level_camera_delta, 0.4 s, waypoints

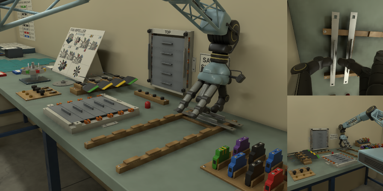R 232 346 939, -11 99 -9, -77 -15 -62, 14, tips 0 -20 158, 30 122 159, 0 17 160, -30 125 157. Camera 1225, 0 29 96, 100 0 0

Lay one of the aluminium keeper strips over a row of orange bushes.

R499506500501500499487t500506500i500502498m500492500r500499500
